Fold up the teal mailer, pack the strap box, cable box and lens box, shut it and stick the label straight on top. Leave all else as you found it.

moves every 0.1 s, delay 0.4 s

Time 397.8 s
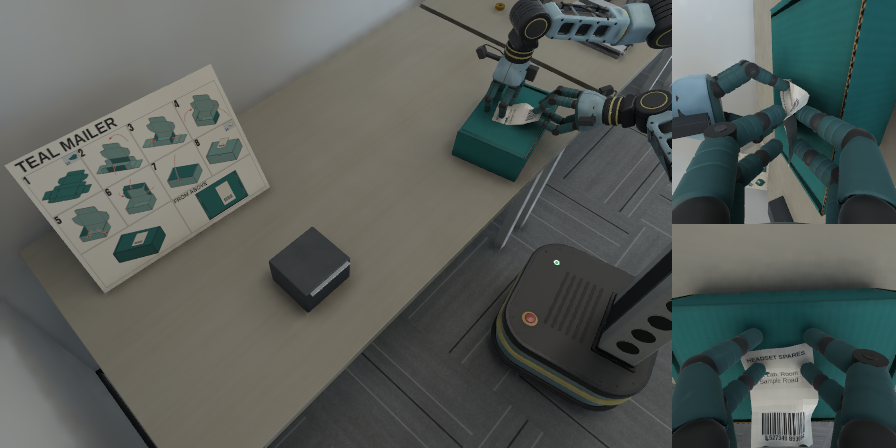C554 R594691476500600500558500582036t519473631i519526631m481524631r481474631e670641484 L613684463426542552535591476008t518518631i519493630m481491630r481515631e652652358

Re501500504 L498503501500499500500i500501499m500502499r500497499
L498503501t500496498i500508497m500509497r500492497
R501508501499499500500 L499504501t500495500i500504500m500504500r500495500
L499504501t500496501
Rt500499501 L499503501i500502501m500502501r500498501
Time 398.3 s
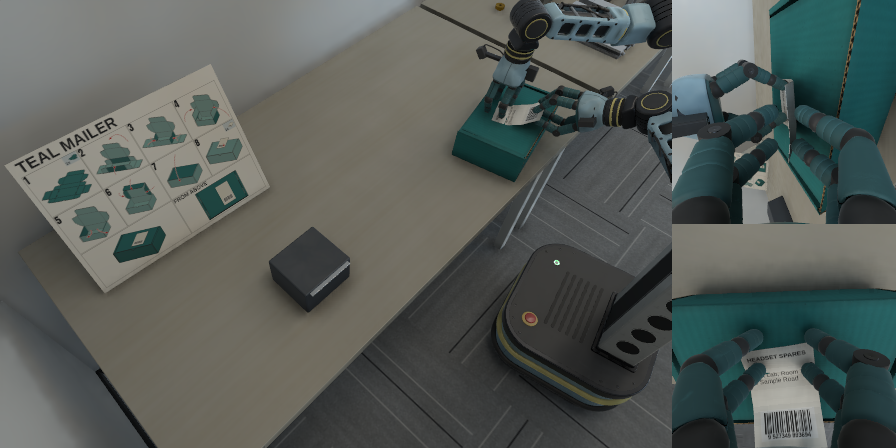C554 R594691476499600500557501582037t518474631i519527631m481526631r481474631e669641484 L613684462426542552535591476015t518516631i519485631m481485631r481516631e652652358

R500508501498499500500i500501501m500506501 L498503501500499500500t500496501i500503501m500503501r500497501
R501503502i500500501 Lt500494499i500504500m500504500r500496500
R502496505 L499502501t500494499i500504500m500504500r500496500
R504487508499499500500t500498500 Lt500497498i500504498m500504498r500496498
R504480509m500501500 Lt500489494i500517491m500517491r500483491
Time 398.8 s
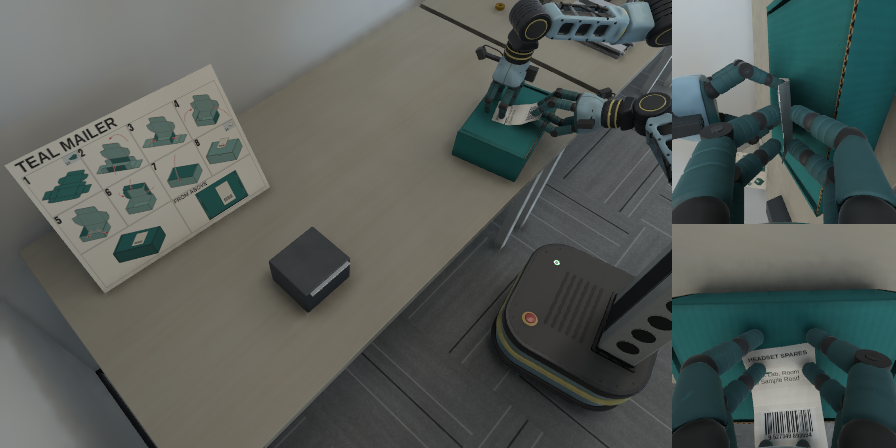C554 R594691476499600500557500582037t518474631i519528631m481526631r481474631e669641485 L613686462425542552535591476005t518512631i519491631m481491631r481510631e652653359

R505475509i500499500m500497500 Lt500481489i500530481m500529481r500472482
R506475508t500501500i500499499m500496499 L501499499500500500500t500478486i500533476m500533476r500468477
R505480506m500496499 Lm500531477
R503488504 Li500531477
L501500500t500480488
